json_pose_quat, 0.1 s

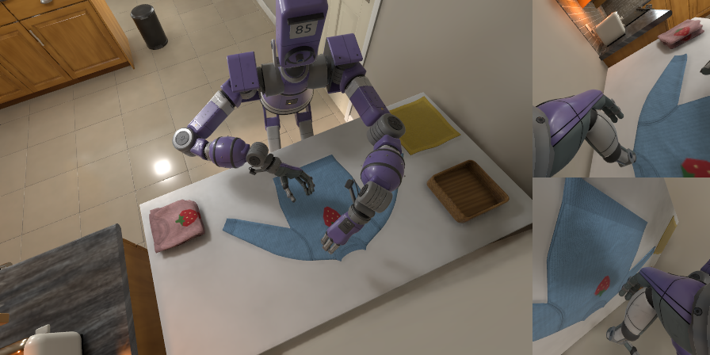R 499 -49 934, 90 29 -33, -42 80 -42, 62, tips 15 9 124, 21 85 126, 4 86 125, -12 86 122. L 674 30 952, 0 1 -100, -53 85 1, 62, tips 15 -8 125, 21 -86 126, 4 -86 125, -12 -86 121. Base. Camera 888 -149 1833, -47 -2 -88, 13 99 -9
{"right": {"position": [0.499, -0.049, 0.934], "rotation": [0.576, -0.311, 0.755, -0.043], "gripper": 0.062, "thumb": [0.015, 0.009, 0.124], "index": [0.021, 0.085, 0.126], "middle": [0.004, 0.086, 0.125], "ring": [-0.012, 0.086, 0.122]}, "left": {"position": [0.674, 0.030, 0.952], "rotation": [0.000, -0.275, 0.961, 0.003], "gripper": 0.062, "thumb": [0.015, -0.008, 0.125], "index": [0.021, -0.086, 0.126], "middle": [0.004, -0.086, 0.125], "ring": [-0.012, -0.086, 0.121]}, "base": [0.000, 0.000, 0.000]}

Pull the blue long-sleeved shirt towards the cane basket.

{"right": {"position": [0.468, -0.060, 0.906], "rotation": [0.412, -0.242, 0.878, -0.010], "ring": [-0.012, 0.087, 0.122]}, "left": {"gripper": 0.063}}
